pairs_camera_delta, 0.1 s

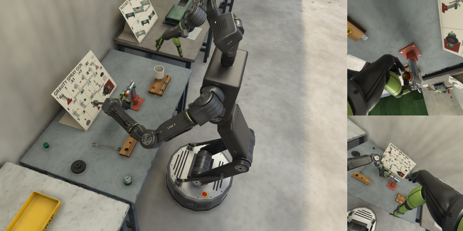R -20 -302 1216, -6 64 77, -95 -27 16, 96, tips 15 -12 123, 21 106 124, 4 106 125, -13 107 122, -28 104 102. L -279 -120 1522, 26 -72 64, -12 -69 -72, 10, tips 17 -29 107, 18 -65 107, 7 -43 72, -10 -41 64, -22 -39 58. Base. Camera 2042, 6 -64 -77

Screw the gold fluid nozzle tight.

R: position x=+0 y=+0 z=+0 rotation rx=-0.1 ry=+0.0 rz=+0.0 | L: position x=+0 y=-2 z=-1 rotation rx=-5.7 ry=+16.8 rz=-14.3 grip=-6 thumb thumb_x=+0 thumb_y=-4 thumb_z=-1 index index_x=+0 index_y=+4 index_z=-1 middle middle_x=+0 middle_y=+0 middle_z=-1 ring ring_x=+0 ring_y=+0 ring_z=+0 little little_x=+1 little_y=+0 little_z=-1 | base forward=+0 left=+0 turn_left=+0.0
